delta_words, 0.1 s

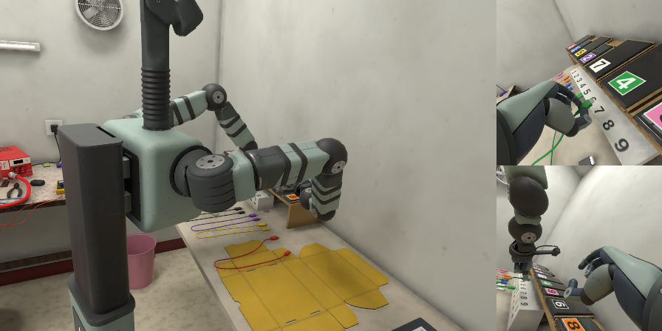R 168 431 1117, -38 50 78, 19 -78 59, 13, tips 14 21 91, 14 58 91, 5 36 62, -8 34 56. L 41 535 1315, 31 92 23, 49 6 -87, 1, tips 18 -31 91, 15 -51 92, 6 -38 53, -8 -36 47. Base. Camera 647, 3 33 94, 100 -8 0

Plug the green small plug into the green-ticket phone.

R right 0t500500500i500500500m500500500r500500500 L right 3 down 2 away 1 tipaway 0 close 1t503475480i506523483m500500500r500501501 B500500500
